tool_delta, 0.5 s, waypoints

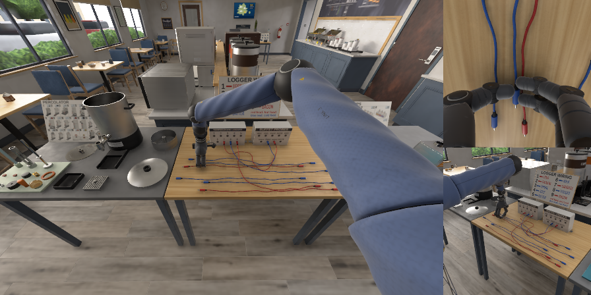R -123 699 679, -4 100 -2, 0 -2 -100, 3, tips 0 -15 158, 15 7 160, -15 13 160. Base. Camera 710, 0 64 77, 100 0 0

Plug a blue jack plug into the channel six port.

R524469447503498556498t500508496i500493496m500493497 B500500500
